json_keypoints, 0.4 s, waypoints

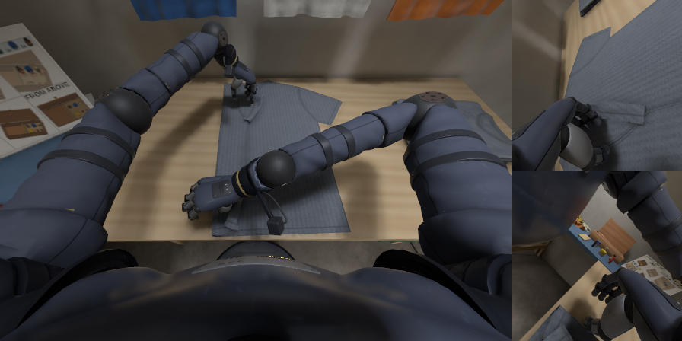R 237 125 864, -4 38 -92, -23 90 38, 34, tips 15 22 124, 21 71 125, 4 71 125, -12 71 122, -28 74 110. L 694 53 857, 7 22 -97, -33 93 18, 35, tips 15 -22 124, 21 -72 125, 4 -72 125, -12 -72 122, -27 -74 109. Base. Head 0 60. Camera 117 0 1291, 50 0 -87, 0 -100 0
{"right": {"points": [242.3, 79.2, 974.8, 243.5, 100.4, 853.6, 231.1, 149.0, 874.1], "thumb": [15.0, 22.0, 124.2], "index": [21.1, 71.2, 125.2], "middle": [4.1, 71.3, 125.2], "ring": [-12.1, 71.4, 121.8], "little": [-27.8, 73.5, 109.5]}, "left": {"points": [685.7, 27.3, 974.0, 685.4, 78.6, 862.1, 703.2, 27.8, 852.2], "thumb": [15.3, -21.8, 124.3], "index": [21.0, -71.6, 124.9], "middle": [3.9, -71.5, 125.1], "ring": [-12.4, -72.0, 121.6], "little": [-27.4, -74.2, 109.3]}, "base": [0.0, 0.0, 0.000], "head": [0.001, 1.049]}

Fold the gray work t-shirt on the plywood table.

{"right": {"points": [242.4, 84.6, 944.7, 244.1, 105.6, 823.5, 231.5, 154.2, 843.8], "thumb": [14.8, 21.5, 124.2], "index": [21.1, 71.4, 124.9], "ring": [-12.1, 71.5, 121.7], "little": [-27.7, 73.5, 109.5]}, "left": {"points": [683.4, 31.4, 943.6, 683.0, 82.9, 831.8, 700.9, 32.0, 821.8], "thumb": [15.2, -22.1, 123.6], "index": [21.0, -71.4, 124.9], "middle": [3.9, -72.2, 125.0], "ring": [-13.2, -72.3, 122.0], "little": [-27.3, -74.2, 109.4]}}
